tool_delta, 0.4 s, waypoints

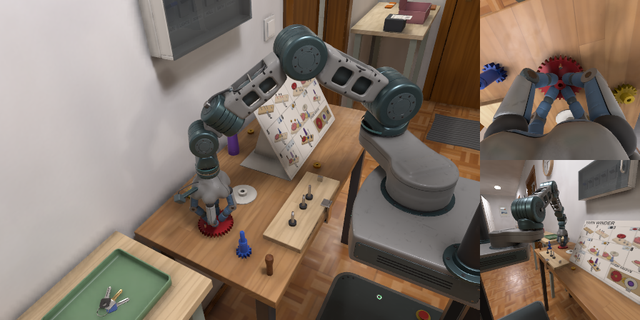R -118 710 694, 0 100 0, 1 0 100, 16, tips 0 -18 157, 19 0 157, 0 17 157, -16 0 157. Base. Camera 1500, -4 60 80, 100 7 0

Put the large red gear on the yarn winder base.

R485498474500500498485t500514493i478500488m500480489r522500488 B500500500
